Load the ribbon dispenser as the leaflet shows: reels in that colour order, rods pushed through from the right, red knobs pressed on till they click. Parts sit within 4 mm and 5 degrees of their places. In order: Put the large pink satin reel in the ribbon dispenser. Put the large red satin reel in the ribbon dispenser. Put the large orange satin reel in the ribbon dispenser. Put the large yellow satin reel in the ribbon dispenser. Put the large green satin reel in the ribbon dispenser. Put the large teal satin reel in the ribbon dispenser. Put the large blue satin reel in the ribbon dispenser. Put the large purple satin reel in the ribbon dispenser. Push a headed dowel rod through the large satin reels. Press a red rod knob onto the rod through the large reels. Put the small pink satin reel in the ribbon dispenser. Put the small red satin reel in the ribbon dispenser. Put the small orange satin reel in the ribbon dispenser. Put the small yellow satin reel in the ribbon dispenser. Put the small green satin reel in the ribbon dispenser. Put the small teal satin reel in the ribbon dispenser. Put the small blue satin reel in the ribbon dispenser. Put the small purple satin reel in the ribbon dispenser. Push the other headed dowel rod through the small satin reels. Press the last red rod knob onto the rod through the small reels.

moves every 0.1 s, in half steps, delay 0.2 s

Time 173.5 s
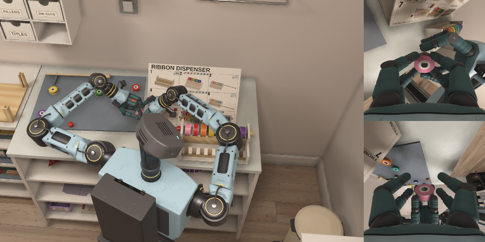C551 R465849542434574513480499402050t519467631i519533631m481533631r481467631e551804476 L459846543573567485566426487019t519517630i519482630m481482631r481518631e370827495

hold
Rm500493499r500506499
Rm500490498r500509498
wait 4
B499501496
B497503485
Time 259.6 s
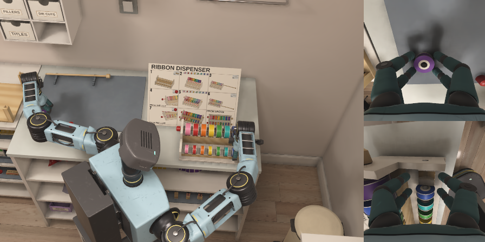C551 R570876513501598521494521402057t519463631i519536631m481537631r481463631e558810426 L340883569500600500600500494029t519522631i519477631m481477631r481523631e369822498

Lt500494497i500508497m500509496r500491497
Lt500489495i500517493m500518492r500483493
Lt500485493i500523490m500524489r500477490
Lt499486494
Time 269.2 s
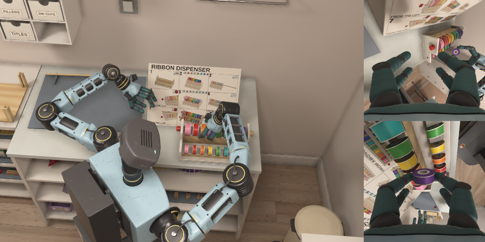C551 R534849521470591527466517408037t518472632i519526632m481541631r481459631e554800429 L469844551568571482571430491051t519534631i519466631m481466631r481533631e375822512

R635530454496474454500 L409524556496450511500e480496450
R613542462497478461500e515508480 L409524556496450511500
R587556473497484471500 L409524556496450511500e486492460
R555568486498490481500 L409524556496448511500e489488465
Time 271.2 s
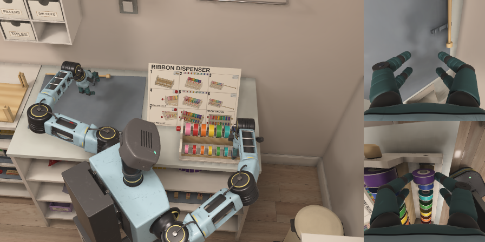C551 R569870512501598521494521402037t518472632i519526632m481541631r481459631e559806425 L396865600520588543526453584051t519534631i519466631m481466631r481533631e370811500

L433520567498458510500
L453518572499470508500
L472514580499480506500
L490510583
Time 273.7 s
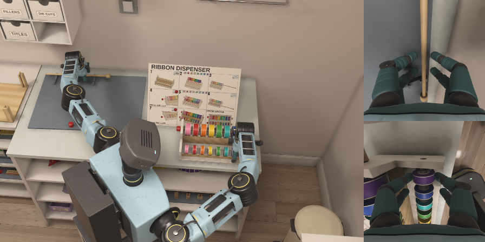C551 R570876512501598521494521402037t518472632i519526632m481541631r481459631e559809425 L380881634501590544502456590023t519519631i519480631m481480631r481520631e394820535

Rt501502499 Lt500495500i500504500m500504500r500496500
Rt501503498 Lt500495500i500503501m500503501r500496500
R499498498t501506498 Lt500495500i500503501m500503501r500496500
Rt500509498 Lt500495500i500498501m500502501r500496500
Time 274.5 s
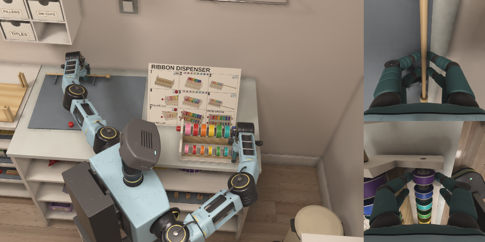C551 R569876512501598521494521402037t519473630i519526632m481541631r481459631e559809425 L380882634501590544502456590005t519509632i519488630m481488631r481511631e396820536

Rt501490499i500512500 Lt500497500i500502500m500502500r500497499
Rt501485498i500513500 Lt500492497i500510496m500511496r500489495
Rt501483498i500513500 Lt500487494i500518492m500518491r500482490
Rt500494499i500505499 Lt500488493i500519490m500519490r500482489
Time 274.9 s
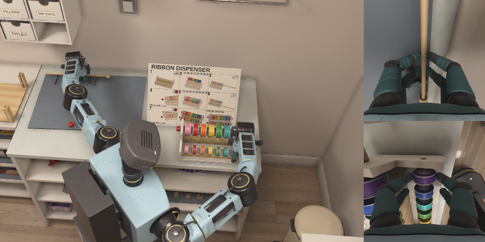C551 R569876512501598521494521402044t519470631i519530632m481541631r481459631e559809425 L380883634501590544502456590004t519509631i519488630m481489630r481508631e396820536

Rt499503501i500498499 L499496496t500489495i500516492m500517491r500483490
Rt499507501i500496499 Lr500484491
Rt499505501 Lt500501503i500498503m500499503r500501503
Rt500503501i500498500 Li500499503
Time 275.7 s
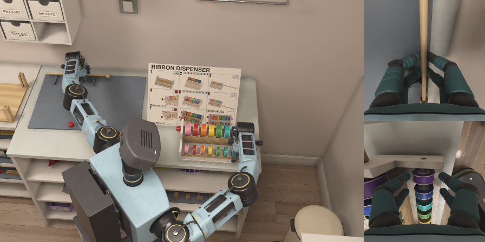C551 R569876512501598521494521402053t519466631i519535631m481541631r481459631e559809425 L380883634501590544502456590000t519506632i519492631m481492631r481506632e396820536

Lt500484491i500522487m500522487r500476486
Lt500485492i500521488
hold
R499492496 L501490494
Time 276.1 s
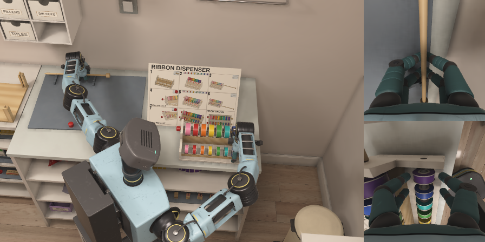C551 R569876512501598521494521402053t519466631i519535631m481541631r481459631e559809425 L380883635501590544502456590000t519503630i519494630m481495631r481504631e396821536

R498482494 L502478496
R500464487503502497500 L508464488
R502444480505506496500 L520450474
R509430467511510491500 L538444451498502501500
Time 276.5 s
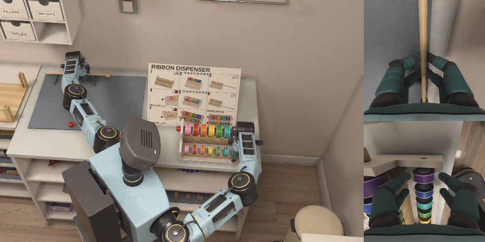C551 R569875512501598521494521402053t519466631i519535631m481541631r481459631e559809425 L380882634501590544502456590000t519503630i519494630m481495631r481503631e395820536

R518428452516518487500 L559446426496506501500e430470430
R528434436522524482500 L579456404494508502500e431472425
R536442424525528480500 L592464391493510501500
R540448416526530479500 L599470384491510502500
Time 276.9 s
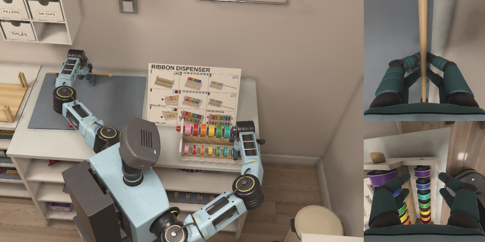C551 R571865507508596527489527404053t519466631i519535631m481541631r481459631e562802418 L387874627501590543504457590000t519503630i519494630m481495631r481503631e387816529

R541450415526532479500 L600474379490510500500
R540452413526532479500e502452395 L602474378490510500500e469474443
R542452412528532477500e496458397 L602476378490510500500e475480451
R542454412528532477500 L602476378490510500500e481482458
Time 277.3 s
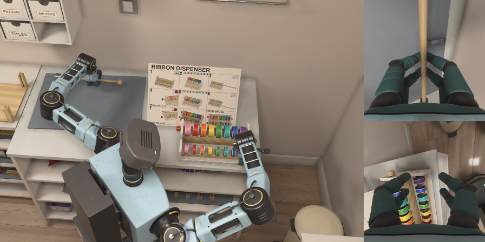C551 R578857495524589537478543412053t519466631i519535631m481541631r481459631e566793401 L402869610502592540509460591000t519503630i519494630m481494631r481503631e378811517

R543454413528532477500 L603476380488510502500e486484467
R541456415528532477500 L602476378488510502500e491488476
R541456420526530479500 L603476380488510502500
R534462431523526481500e498518424 L602476381488510502500
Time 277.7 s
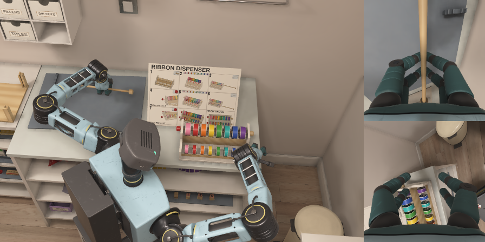C551 R585849482542579545470559425053t519466631i519535631m481541631r481459631e565787385 L418866592502593536514464592000t519503630i519494630m481494631r481504631e374808509

R527470447517522486500e503526441 L600478379488512502500
R519480464512516490500 L602478378488512502500
L602478378490510500500
L602478381490510500500
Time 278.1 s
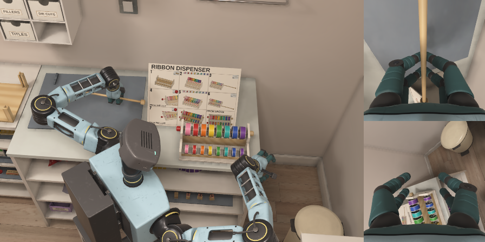C551 R591843472555568547467570437053t519466631i519535631m481541631r481459631e565789372 L433862574503595531519469593000t519503630i519494630m481494631r481504631e374806507

R501498494 L603476383488510502500
L607476384488510502500e544520583
L611476389488510502500e565532605
L615478394488510502500
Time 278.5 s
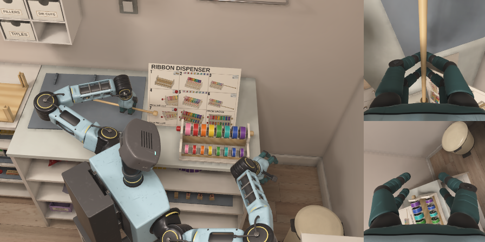C551 R592842470558566547466572440053t519466631i519535631m481541631r481459631e565790369 L450858556503596527524473593000t519503630i519494630m481494631r481504631e376806512

L617478397488510502500
L620478400490510500500
L621476399490510500500
L621476399490510500500e702568599
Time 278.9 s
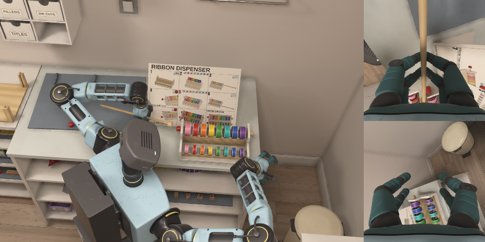C551 R592842470558566547466572440053t519466631i519535631m481541631r481459631e565790369 L467855539503598522529478593000t519503630i519494630m481494631r481504631e388811529

L623476397488510502500e709548572
L623474397491510502500e704510545
L623474397491512502500e687478523
Re500498503 L620474397491512502500e669448502
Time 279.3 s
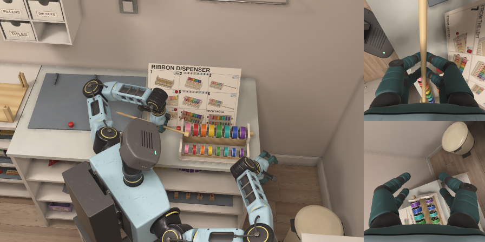C551 R592843470558566547466572440053t519466631i519535631m481541631r481459631e565790369 L486851524503599516534483593000t519503630i519494630m481494631r481504631e416822546

L618476398491510502500e652428484
L618476398493510501500e640414469
L618476401493510501500e628410455
L619474403492510499500e625424442
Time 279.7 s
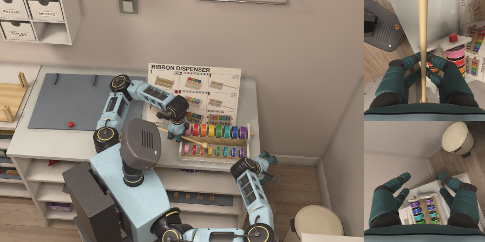C551 R592843470558566547466572440053t519466631i519535631m481541631r481459631e565790369 L505848509502599512540488591000t519503630i519494630m481494631r481504631e444817548

L619474403492510499500
L619476403492510499500
L613478405492510499500
L599480416492508499500
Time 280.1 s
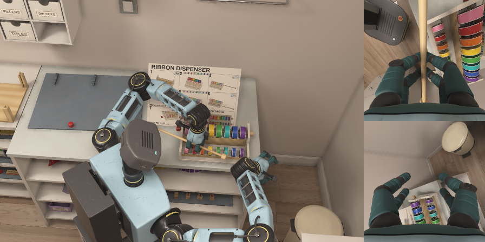C551 R592842470558566547466572440053t519466631i519535631m481541631r481459631e565790369 L524844494501600508544492589000t519503630i519494630m481494631r481504631e465805540

L578484434493506498500
L553490454493504498500
L528494474
hold
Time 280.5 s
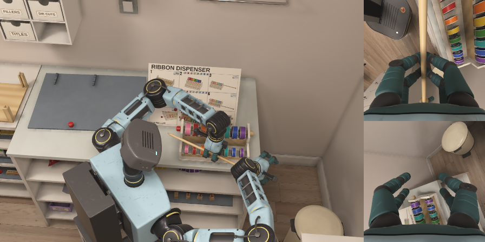C551 R592843470558567547466572440053t519466631i519535631m481541631r481459631e565790369 L540841481500600505548495588000t519503630i519494630m481494631r481504631e481802528

hold
hold
hold
hold
hold
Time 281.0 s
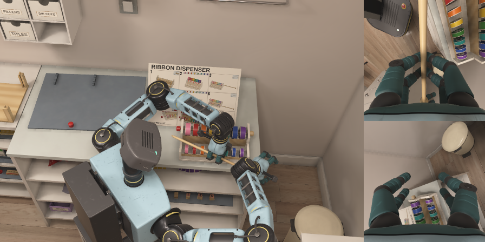C551 R592843470558566547466572440053t519466631i519535631m481541631r481459631e565790369 L542840479501600503548497587000t519503630i519494630m481494631r481504631e484801525

R497498503 L496500501
L494500502
hold
R496500501
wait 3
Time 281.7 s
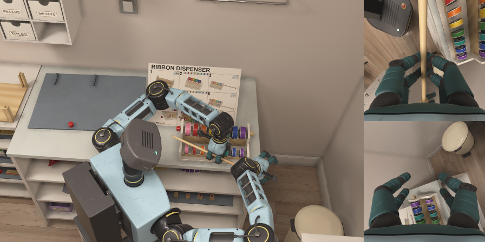C551 R592843470558566547466572440053t519466631i519535631m481541631r481459631e565790369 L542841480501600503548497587000t519503630i519494630m481494631r481504631e484802526

B500500501
B500496508
B500490522
R499498498 B500484538
B501478552
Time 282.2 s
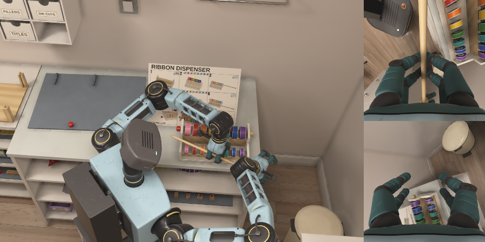C551 R592843472557566548467572439053t519466631i519535631m481541631r481459631e566790370 L541841480501600503547497588000t519503630i519494630m481494631r481504631e483802525

B502473562
B502470568
B501469571
R497498500 B501470570
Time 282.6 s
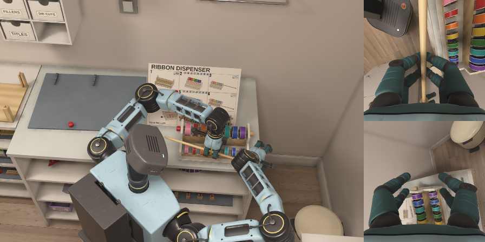C551 R589843485549566557477572435053t519466631i519535631m481541631r481459631e578790379 L537840486501600503532497595000t519503630i519494630m481494631r481504631e474802522

B502473565
B502476556
B501481544
B500488529
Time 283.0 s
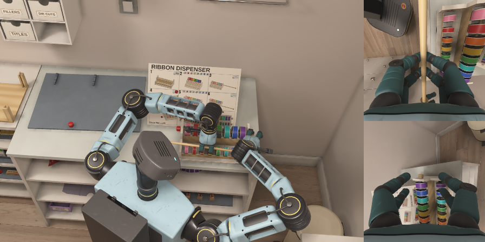C551 R582842501536566565491572432053t519466631i519535631m481541631r481459631e592790396 L532840491500600503513497599000t519503630i519494630m481494631r481504631e462802514

L496498498 B500495513
hold
hold
hold
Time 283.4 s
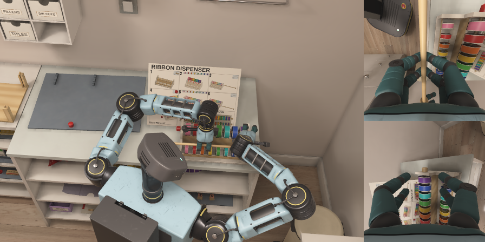C551 R578843506532566568496572431053t519466631i519535631m481541631r481459631e597790404 L529840493500600503506497600000t519503630i519494630m481494631r481504631e456802509

hold
hold
hold
hold
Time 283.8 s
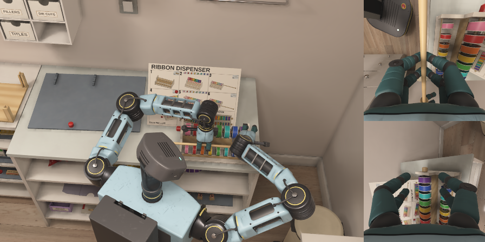C551 R578843506532566568496572431053t519466631i519535631m481541631r481459631e597790404 L529841493500600503506497600000t519503630i519494630m481494631r481504631e457802509

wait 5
R492498494497500500500 L500506510497500500500
R486500489 L503514523
R474502480493500501500 L511528545492500499500
R463504476490500500500 L519538564489500499500
R459510482490500500500 L531546570486500499500
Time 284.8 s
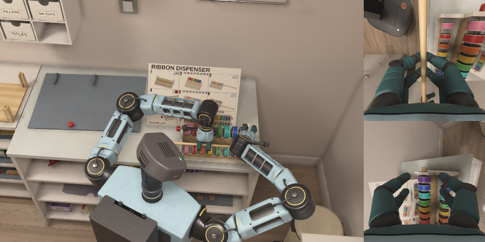C551 R578843506532567567496572430053t519466631i519535631m481541631r481459631e597790404 L529841494500600502506498600000t519503630i519494630m481494631r481504631e457802509

R460518492490500500500 L542546567487500500500
R468526505 L550540549
R476530515 L555530530
R484526518 L549520512499500498500
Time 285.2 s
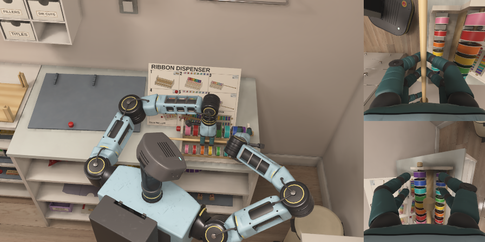C551 R573844503532570564496569428053t519466631i519535631m481541631r481459631e596788406 L533847503500600496506504600000t519503630i519494630m481494631r481504631e459807510

R489518514 L537510504
R492510509 L523504499
R494504505
hold
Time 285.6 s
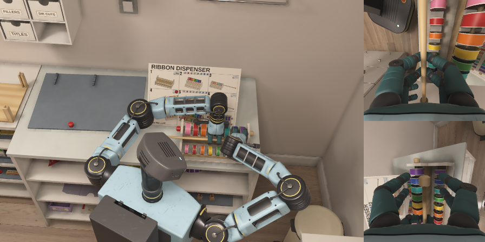C551 R569849505532571562495567426053t519466631i519535631m481541631r481459631e595788411 L542852508499600493506507600000t519503630i519494630m481494631r481504631e467809506

hold
hold
Rt500505500i500494500m500494500r500506500
R499500498i500489500m500488500r500512500
Rt500505500i500495500m500488500r500512500
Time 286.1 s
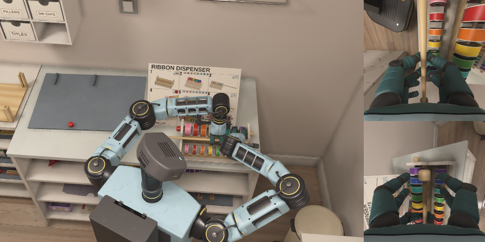C551 R569849506531571563495567426053t519466631i519535631m481541631r481459631e594789412 L543852508500600493506507600000t519503630i519494630m481494631r481504631e468809505

Rt500505500i500495500m500488500r500512500
R500500500t500505500i500497500m500495500r500505500
Rm500495500r500505500
Rt500503499i500495499m500496499r500504499
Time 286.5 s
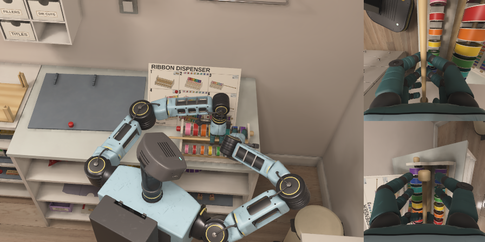C551 R569849506531571563495567426040t519472631i519528631m481530631r481470631e594789412 L543852508500600493506507600000t519503630i519494630m481494631r481504631e468809505

Rt500507498i500489497m500488497r500511497
Rt500501500i500499500m500498500r500502500
hold
Rt500497501i500505501
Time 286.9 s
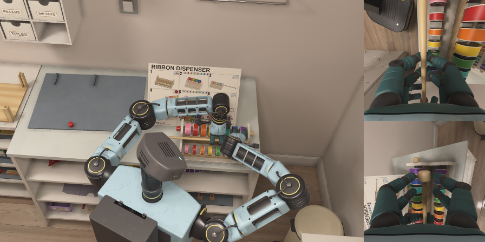C551 R569850506531571563495567426029t519477630i519522630m481524630r481476630e595789412 L543852508500600493506507600000t519503630i519494630m481494631r481504631e468809505

hold
Rt500508500i500493500m500492500r500508500
Rm500493501r500507501
Rm500493501r500507501
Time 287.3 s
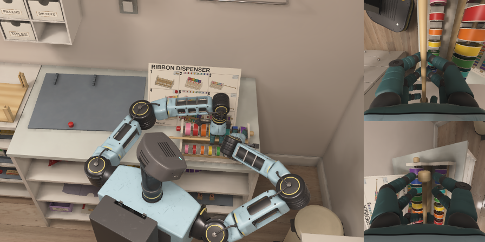C551 R569850506531571563495567426031t519477631i519524631m481523631r481477631e595789412 L543852508500600493506507600000t519503630i519494630m481494631r481504631e468809505

Rt500504500i500494500m500492501r500508501
Rt500506499i500491499m500491499r500509499
Rt499507498i500489498
Rt499509497i500488497
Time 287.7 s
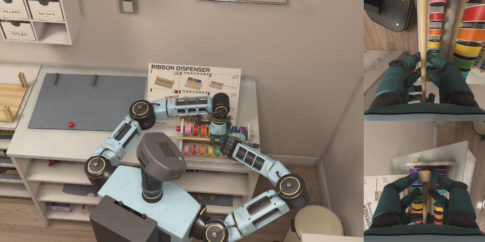C551 R569850506531571563495567426020t519483632i519519632m481514632r481486632e595789412 L543852508500600493506507600000t519503630i519494630m481494631r481504631e468809505

Rt499510497i500485496r500502500
Rt500511496i500484495
hold
hold
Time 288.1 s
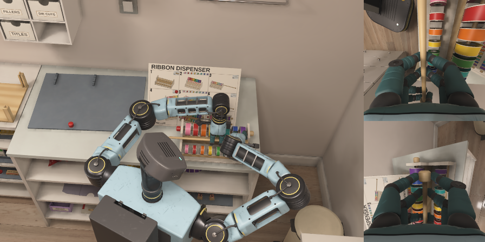C551 R569850506531571563495567426019t518483632i519518633m481509631r481491631e595789412 L543852508500600493506507600000t519503630i519493631m481494631r481503631e468809505

Lt500490494i500518490m500517490r500483490
Lt500504499i500502497m500501497r500500497
Lt500519501i500483500m500482500r500520500
Lt500524501i500476501m500475501r500527501
Lt500522501
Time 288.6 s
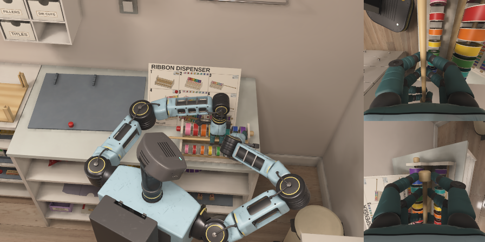C551 R569850506531571563495567426018t518484632i519518633m481509631r481492631e595789412 L543852508500600493506507600000t519505630i519493630m481494630r481504630e468809505

Lt500512500
hold
R499498498500498500500 Lt500501500m500498500r500502500
R502498499
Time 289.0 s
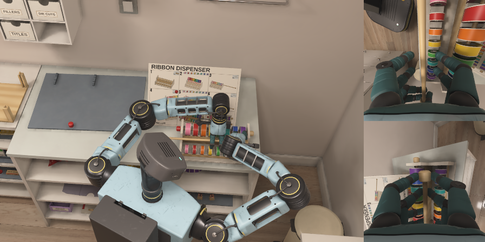C551 R569850506531571563495567426018t518484632i519518633m481509631r481492631e595789412 L543852508500600493506507600041t519529631i519472631m481471631r481529631e468809505

R509498498
R526496494499502498500e504500486
R552494491e512504470
R584490486499504496500e520516452
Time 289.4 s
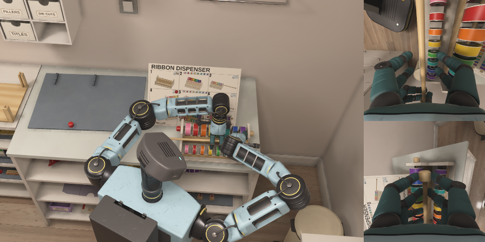C551 R570850506531571563496567426018t518484632i519518633m481509631r481492631e595789412 L543852508500600493506507600044t519531631i519470631m481470631r481530631e468809505

R613486480499504496500e532538438
R635486475498506494500e534548431
R646484474498506494500e533554429
R651484473496508493500e526554437
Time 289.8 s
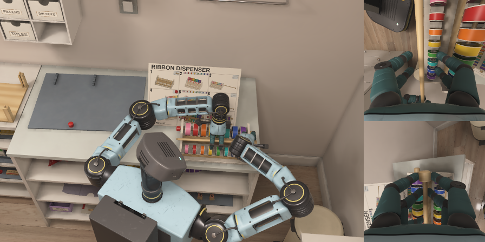C551 R581848505533571562496567425018t518484632i519518633m481509631r481492631e598791405 L543852508500600493506507600044t519531631i519470631m481470631r481530631e468809505

R652484471496508493500e519546444 L497500500
R652484471496508493500e512534454
R651484470496508493500e507524461
R650486465497512490500e504518471
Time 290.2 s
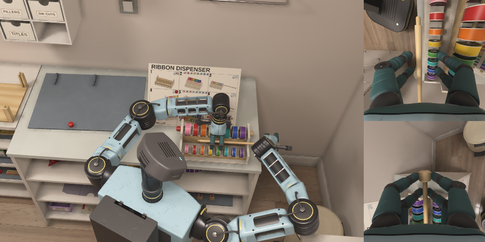C551 R604846501537571560495565424018t518484631i519518633m481509631r481492631e602799394 L544852508500600493506507600044t519531631i519470631m481470631r481530631e468809505

R646488458494516487500e504516479
R643492453493518482500e504518486
R639496449491522479500e505522493
R631510452491522479500e504520499
